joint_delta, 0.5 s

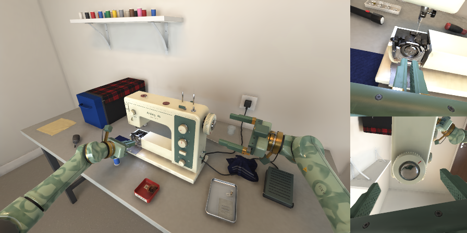R joints 63 9 -26 61 128 -71 -72, 671 -1 249, 22 98 0, -92 21 -33, 110. L joints 34 42 -14 77 -125 34 -32, 684 416 68, 89 -20 -41, -22 -98 -1, 7. Torso joints 250. Base. Head 19 29. Camera 190 29 550, 83 28 -49, 32 -95 0

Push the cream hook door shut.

R500500500501500500500500 L492526493540442553559501
